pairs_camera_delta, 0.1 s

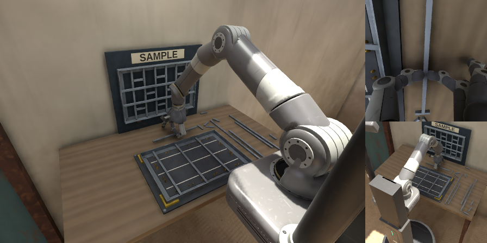R -36 71 1136, -6 82 57, -53 -51 67, 3, tips 0 -16 157, 30 104 172, 0 11 160, -30 104 172. Base. Camera 680, 3 -85 -53

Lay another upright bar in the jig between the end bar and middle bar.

position x=+2 y=-23 z=-37 rotation rx=+0.2 ry=+5.7 rz=+3.2 grip=-3 thumb thumb_x=+0 thumb_y=+14 thumb_z=-8 index index_x=+0 index_y=-8 index_z=+4 middle middle_x=+0 middle_y=-22 middle_z=-16 ring ring_x=+0 ring_y=-7 ring_z=+3 | base forward=+0 left=+0 turn_left=+0.0
